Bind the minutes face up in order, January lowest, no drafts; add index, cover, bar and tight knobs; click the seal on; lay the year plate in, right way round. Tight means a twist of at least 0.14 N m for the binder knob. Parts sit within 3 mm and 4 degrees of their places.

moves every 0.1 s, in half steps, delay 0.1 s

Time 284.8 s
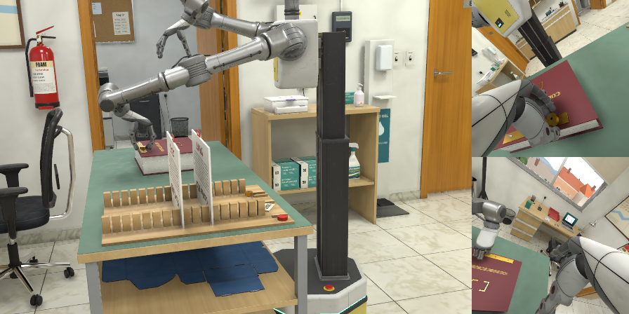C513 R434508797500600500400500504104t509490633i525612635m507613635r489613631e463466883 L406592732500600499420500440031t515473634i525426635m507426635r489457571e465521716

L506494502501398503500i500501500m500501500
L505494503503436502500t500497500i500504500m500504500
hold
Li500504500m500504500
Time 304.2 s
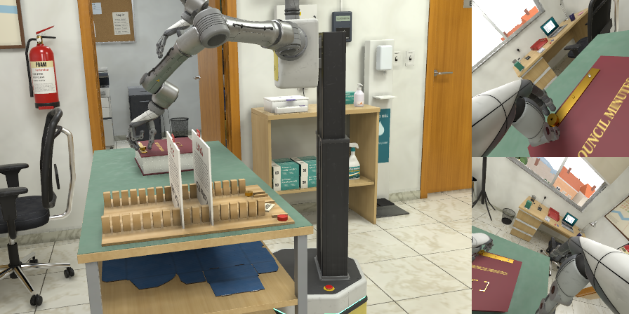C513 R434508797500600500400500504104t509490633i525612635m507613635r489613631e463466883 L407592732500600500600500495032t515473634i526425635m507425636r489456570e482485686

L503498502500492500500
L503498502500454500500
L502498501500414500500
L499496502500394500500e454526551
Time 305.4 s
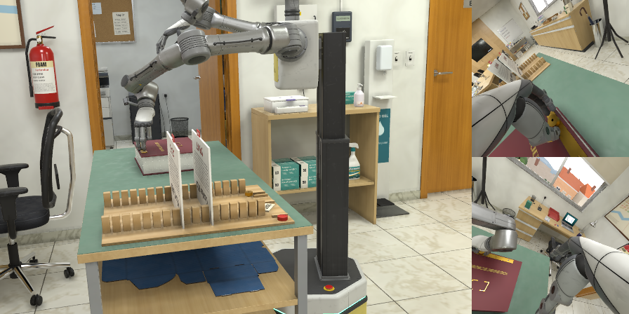C513 R435508797500600500400500504104t509490633i525612635m507613635r489613631e463467883 L406591731500600500485500599031t515473634i526425635m507426635r489457571e463501711

L504498501500392500500
L504498501500392500500
L504498501500392500500
L504500501500392500500
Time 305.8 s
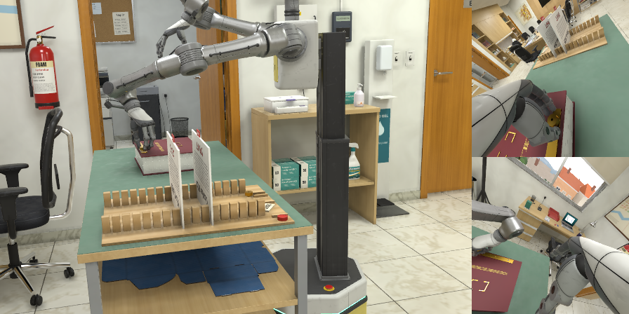C513 R434508797500600500400500504104t509490633i525612635m507613635r489613631e463467883 L406591732500600500417500556031t515473634i526425635m507426635r489457571e460511721

L506498502500394500500
L508498503500392500500
L506498502500392500500
L507500500501392503500
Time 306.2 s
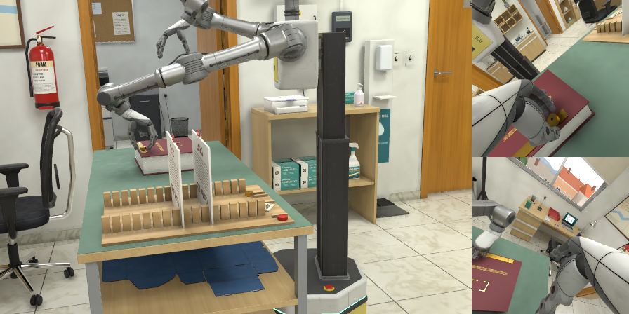C513 R434508797500600500400500504104t509490633i525612635m507613635r489613631e463467883 L406592732501600500403500478031t515473634i526425635m507426635r489457571e461520724

L507498500501392503500
L507496500502392501500
L506494502503398502500t500499500i500500501m500502500
L505494503502436504500t501496500i500503501m500505500
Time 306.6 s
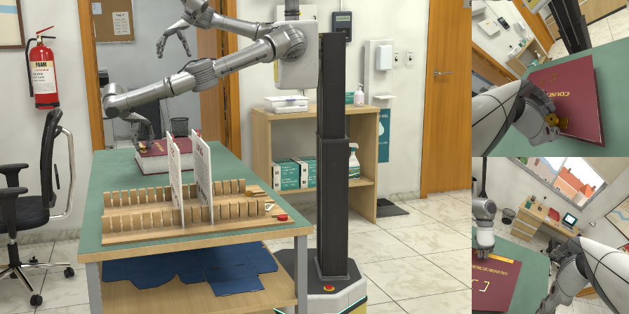C513 R435508797500600500400500504104t509490633i525612635m507613635r489613631e463467883 L407592731501600499450500414031t515473634i526425635m507426635r489457571e472525704

Li500504500m500505500
L501496506t501496500i500506500m500505500
L501498503502500501500t501497501i500506500m500505500
Lt500497500i500505500m500505500
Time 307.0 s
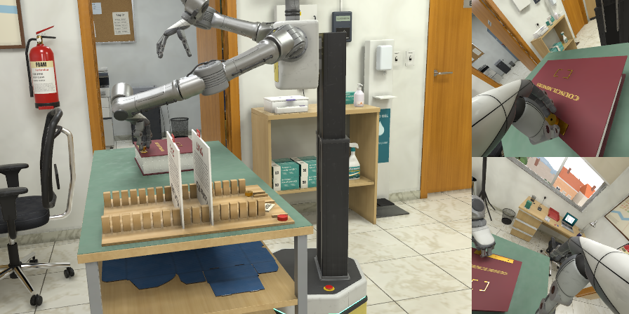C513 R435508797500600500400500504104t509490633i525612635m507613635r489613631e463467883 L407591732500600500476500403023t515469634i526429635m507431635r489457571e479526695

L504498501t500502500i500506500m500501500
Li500506500
Lt500498500i500501500m500503499
Lt501492499i499502499m500505498
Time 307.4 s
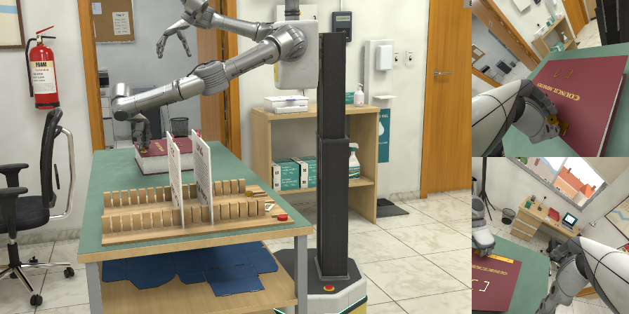C513 R435508797500600500400500504104t509490633i525612635m507613635r489613631e463467883 L407591732500600500476501403020t515470634i526435636m507432636r489457571e479526695

Lt501488498i499504498m499507498r500500497
Lt501489497i499505498m499507497
L503498502500508500500t500492498i499504499r500500497
L503498502500546500500t500493498r500500497
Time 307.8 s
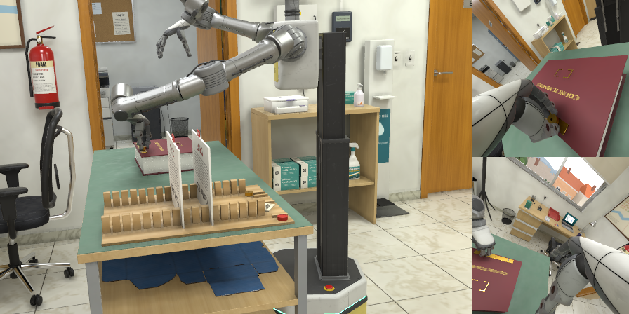C513 R434508797500600500400500504104t509490633i525612635m507613635r489613631e463467883 L407592732500600500476500403017t516467634i526435636m507433636r489456569e479526695

L502498501499586502500t500493498m500506498r500500497
L501498503497606501500t500491498i499504498r500499497
L501496503497610501500t500490498i499505498m500507498r500499497
L502496504498610499500t500489497m500508497r500499497
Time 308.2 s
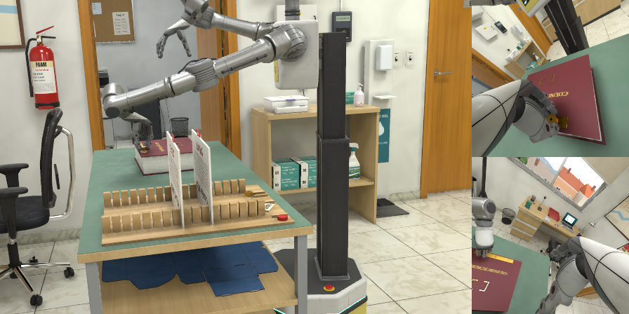C513 R435508797500600500400500504104t509490633i525612635m507613635r489613631e463467883 L407592731499600501430500429016t516467634i525435636m507433636r489456565e468523710

L502496504498610499500t500490497r500499497
L505496503496610499500t500490497
L505496503497610501500t500490497i499506498r500499498
L505496503497610501500t500489497r500499499
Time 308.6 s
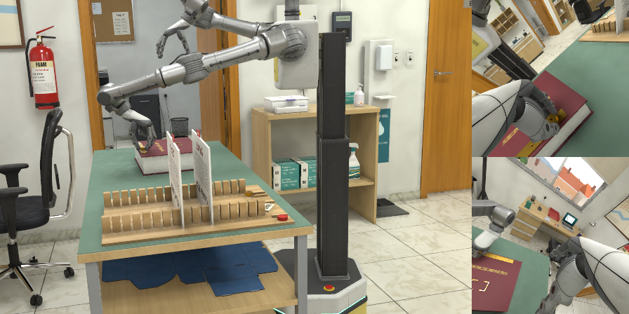C513 R434508797500600500400500504104t509490633i525612635m507613635r489613631e463467883 L406592731500600501400500502016t516467634i525435635m507433636r489455561e460518725

L504496505497610501500t500489497r500499499
L504496505497610501500t500489497i500504499
L504496505498610499500t499489497
L505496503500610500500t499489497
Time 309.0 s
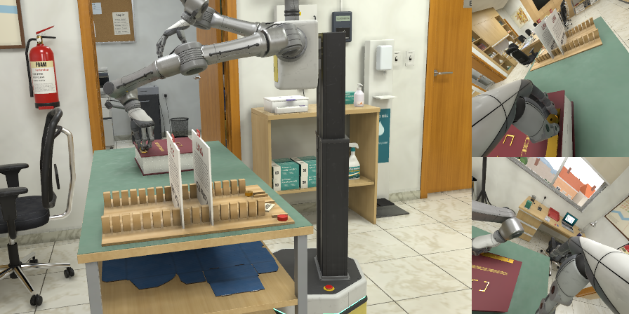C513 R434508797500600500400500504104t509490633i525612635m507613635r489613631e463467883 L406592731499600500434500575016t516467634i525436635m507434636r489454560e461508718

L505496503500610500500t499489497
L505496503500610500500t499488497
L505496503500610500500t499488497
L506496502500610500500t499488497
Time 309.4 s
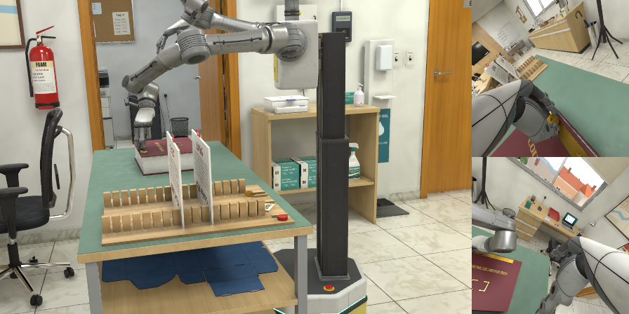C513 R434508797500600500400500504104t509490633i525612635m507613635r489613631e463467883 L406592732500600500510500600016t516467634i526436635m507434636r489454560e465498708

L506496502500610500500t499488497
L506496502500610500500t499488497
L506496502502610501500t499488497
L507496500502610501500t499489496e545476448
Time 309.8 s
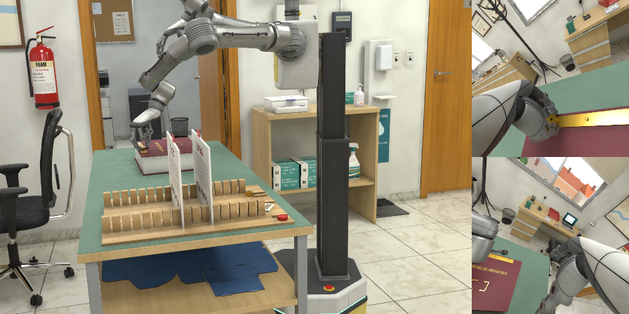C513 R435508797500600500400500504104t509490633i525612635m507613635r489613631e463467883 L406592732500600499579500561016t516467634i526436635m507433636r489454560e474490694

L507496500502602501500t499491498i499503499m500505498
L506496499502564501500t500497499i500501499m500502499
Lt500501501i500501500m500501500
L503496499502504501500t500501500i500499500m500500499
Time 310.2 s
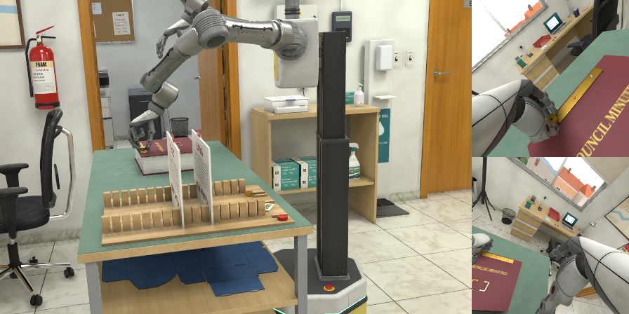C513 R435508797500600500400500504104t509490633i525612635m507613635r489613631e463466883 L407592732500600499600500497017t516467634i526435635m507433636r489454560e481485686

Lt500501500m500499500
Lt500501500i500499500
Lt500503500i500498500m500497500
Lt499506499i500492499m500494499r500501503
